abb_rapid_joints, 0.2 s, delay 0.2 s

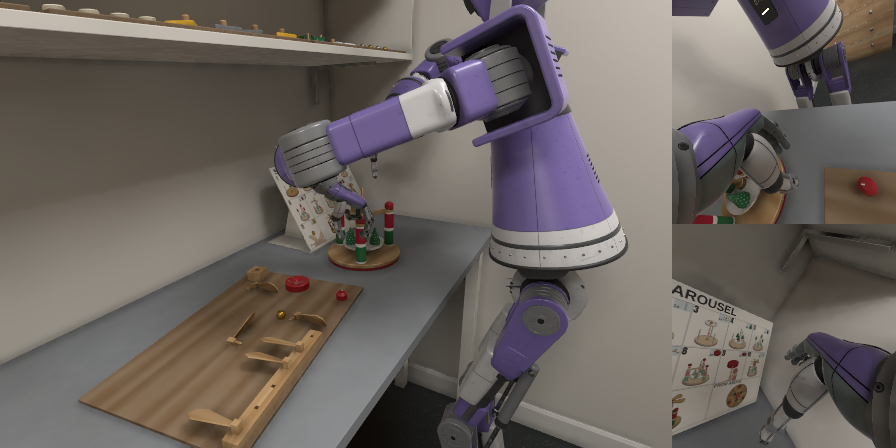R joints -59 147 43 117 45 -97 141, 489 -260 251, 27 -32 -91, 58 -70 42, 96, tips 15 -12 123, 21 106 124, 4 106 125, -13 107 122. L joints 79 42 -86 95 110 -77 -90, 352 100 146, 0 -1 -100, 73 68 -1, 39, tips 15 -20 124, 24 -74 125, 7 -74 125, -10 -40 66. Torso joints 521. Base. Camera -135 899 501, 53 -78 -33, -84 -54 -4
T_ROB_R: MoveAbsJ [-58.9,147.0,43.4,116.5,44.6,-96.9,141.2], vmax, fine, tool0;
T_ROB_R: g_MoveTo 96.0;
T_ROB_R: Set_thumb [15.0,-12.1,123.0];
T_ROB_R: Set_index [21.1,105.7,124.2];
T_ROB_R: Set_middle [4.0,106.3,125.3];
T_ROB_R: Set_ring [-12.5,106.7,121.6];
T_ROB_L: MoveAbsJ [78.8,41.5,-86.2,95.4,109.9,-77.2,-89.8], vmax, fine, tool0;
T_ROB_L: g_MoveTo 39.3;
T_ROB_L: Set_thumb [15.2,-19.6,124.5];
T_ROB_L: Set_index [23.8,-73.7,125.2];
T_ROB_L: Set_middle [6.6,-74.2,125.2];
T_ROB_L: Set_ring [-9.8,-40.2,66.2];
Set_torso [521.2];
Set_base [0.0,0.0,0.0];

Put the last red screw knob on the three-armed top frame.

T_ROB_R: MoveAbsJ [-58.8,147.0,43.4,116.6,44.6,-96.9,141.1], vmax, fine, tool0;
T_ROB_R: Set_thumb [14.9,-12.0,123.1];
T_ROB_R: Set_index [21.1,105.6,124.2];
T_ROB_R: Set_ring [-12.6,106.7,121.6];
T_ROB_L: MoveAbsJ [71.1,54.8,-87.2,97.4,108.7,-64.8,-90.3], vmax, fine, tool0;
T_ROB_L: Set_thumb [15.2,-19.7,124.5];
T_ROB_L: Set_index [23.3,-73.9,125.9];
T_ROB_L: Set_middle [6.7,-74.2,125.2];
T_ROB_L: Set_ring [-9.8,-40.2,66.3];
Set_base [-0.1,0.1,0.0];
